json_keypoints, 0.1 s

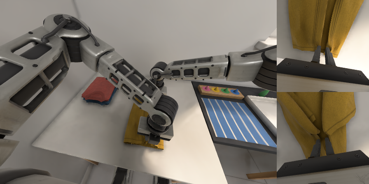R 450 0 31, 1 8 -100, -2 -100 -8, 16. L 265 -11 31, 0 7 -100, -1 -100 -7, 16. Base. Camera 120 13 438, 70 12 -70, 17 -99 0
{"right": {"points": [449.1, -8.8, 150.5, 450.1, 18.5, 32.2, 449.4, -17.8, 29.4]}, "left": {"points": [264.5, -20.1, 150.5, 264.6, -28.9, 29.5, 265.2, 6.6, 32.2]}, "base": [0.0, 0.0, 0.000]}

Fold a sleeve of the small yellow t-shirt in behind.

{"right": {"points": [449.6, -7.5, 157.3, 450.3, 15.5, 38.2, 449.6, -20.9, 36.7]}, "left": {"points": [264.9, -18.1, 156.9, 264.7, -31.8, 36.4, 265.3, 3.8, 37.6]}, "base": [0.2, 0.0, 0.000]}
